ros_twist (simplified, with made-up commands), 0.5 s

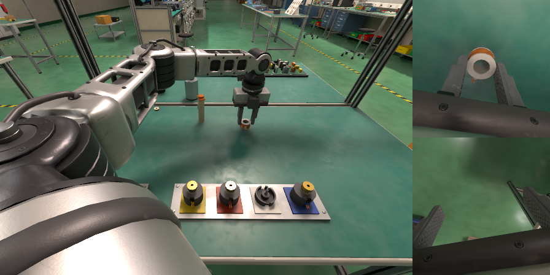R 250 -420 282, 0 1 -100, 20 98 1, 110. L 541 347 42, 0 0 -100, 78 -63 0, 37. Base. Head 49 41. Camera 96 63 406, 50 56 -66, 75 -66 0

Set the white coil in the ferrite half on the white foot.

right_twist: {linear: {x: 0.000, y: 0.000, z: 0.000}, angular: {x: 0.00, y: 0.00, z: 0.00}}
right_gripper: {position: 0.110}
left_twist: {linear: {x: -0.160, y: -0.180, z: 0.079}, angular: {x: 0.00, y: 0.00, z: 0.11}}
left_gripper: {position: 0.034}
cmd_vel: {linear: {x: 0.000, y: 0.000}, angular: {z: 0.000}}
head: {pan: 0.00, tilt: 0.00}
